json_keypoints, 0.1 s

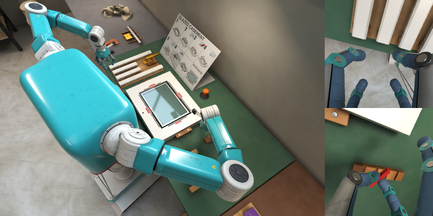R 438 -337 89, 29 1 -96, 76 -61 23, 0, tips 0 -7 122, 76 0 121, 0 7 122, -77 0 121. L 293 388 105, 1 -1 -100, 75 -66 1, 58, tips 0 36 123, 35 0 123, 0 -36 123, -35 0 123. Base. Camera -37 -491 967, 36 39 -85, 74 -67 1
{"right": {"points": [403.5, -337.5, 203.9, 430.6, -330.7, 86.8, 445.9, -343.0, 91.4], "thumb": [0.0, -6.9, 122.1], "index": [75.7, 0.0, 121.3], "middle": [0.0, 6.6, 122.0], "ring": [-76.6, 0.0, 121.5]}, "left": {"points": [292.2, 388.3, 225.1, 322.2, 361.6, 105.4, 263.9, 413.5, 104.7], "thumb": [0.0, 35.7, 123.0], "index": [35.1, 0.0, 123.3], "middle": [0.0, -35.7, 123.4], "ring": [-35.2, 0.0, 123.4]}, "base": [0.0, 0.0, 0.000]}

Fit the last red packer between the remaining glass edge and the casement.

{"right": {"points": [386.8, -314.6, 211.0, 420.4, -306.1, 95.7, 433.5, -320.5, 100.2], "thumb": [0.0, 2.6, 116.0], "index": [75.3, 0.0, 121.5], "middle": [0.0, -7.7, 113.0], "ring": [-76.3, 0.0, 121.7]}, "left": {"points": [292.3, 388.4, 224.9, 322.3, 361.8, 105.3, 264.1, 413.6, 104.6], "thumb": [0.0, 35.4, 123.7], "index": [35.4, 0.0, 123.3], "middle": [0.0, -35.2, 123.5], "ring": [-35.6, 0.0, 123.5]}, "base": [0.1, 0.0, 0.000]}
